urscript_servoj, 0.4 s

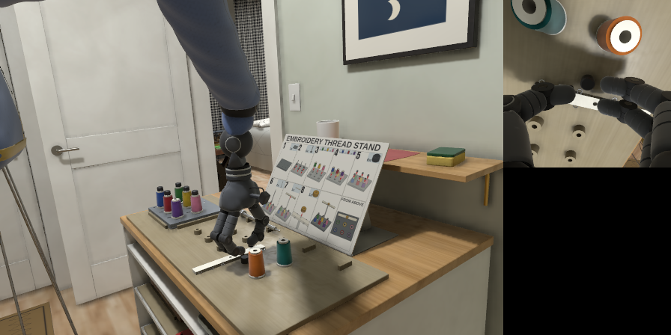R joints 92 52 -123 110 -61 -9 -55, 640 -357 47, -2 0 -100, -94 -34 1, 28, tips 0 -26 159, 15 25 160, -15 24 160. Torso joints 822. Camera 343 -1099 422, 40 89 -21, 90 -42 -8
servoj([1.6096, 0.9152, -2.1390, 1.9274, -1.0647, -0.1491, -0.9568])
rq_move(209)
set_thumb([0.000, -0.026, 0.159])
set_index([0.015, 0.025, 0.160])
set_middle([-0.015, 0.024, 0.160])
set_torso([0.822])

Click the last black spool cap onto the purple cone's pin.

servoj([1.6034, 0.9147, -2.1440, 1.9274, -1.0534, -0.1634, -0.9540])
set_thumb([0.000, -0.026, 0.158])
set_index([0.015, 0.024, 0.160])
